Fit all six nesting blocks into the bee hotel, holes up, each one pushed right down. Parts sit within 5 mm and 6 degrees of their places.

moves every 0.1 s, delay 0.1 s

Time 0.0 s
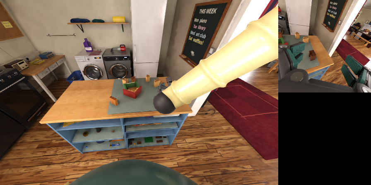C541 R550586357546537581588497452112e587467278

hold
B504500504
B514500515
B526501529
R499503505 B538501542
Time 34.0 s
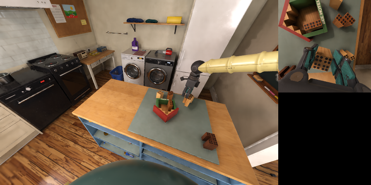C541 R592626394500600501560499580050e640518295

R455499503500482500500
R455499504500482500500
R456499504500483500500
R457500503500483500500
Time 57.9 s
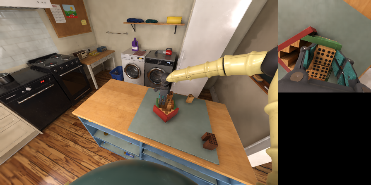C541 R550650398500600500515500599060e618529321

hold
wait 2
R500483499
R502468496500500500504e504480487
R513469482500501500500
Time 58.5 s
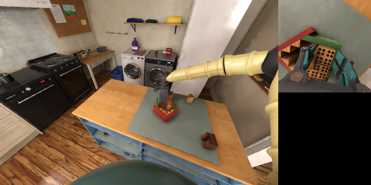C541 R550645398500600501515499599060e619525318

R524481466500502500514
R531491459
R534497458499502500513
R533500457
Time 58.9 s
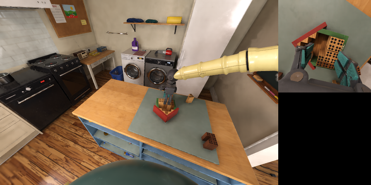C541 R560637384500600501517499599078e632518304

R532500457499502500512
R532501456499502500500
R533501456499502500508e528494460
R533500457499502499500
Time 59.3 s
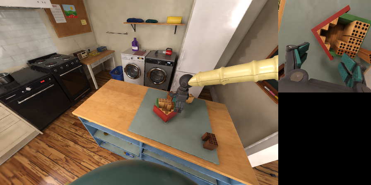C541 R575637365499600501520499598098e646515287

R532500457499502499500
R532500457499502500500
R533500457499502500500
R534501457499502499500
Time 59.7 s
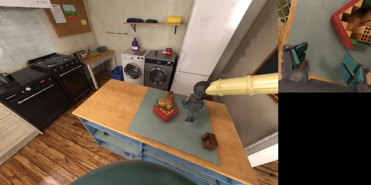C541 R590637346499600501523499597102e659516266

R533501457499502499500
R532503457499502499500
R531507459499502499500
R524515469
